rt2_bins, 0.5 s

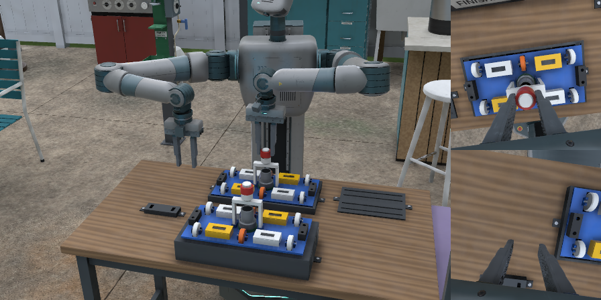R 440 -319 117, 0 0 -100, 20 98 0, 48. L 446 -35 172, 0 0 -100, -18 -98 0, 36. Base. Camera 2129 25 994, -89 -11 -44, -10 99 -4

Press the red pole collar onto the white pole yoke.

0 128 128 128 128 128 128 160 128 128 127 128 128 128 203 128 128 128
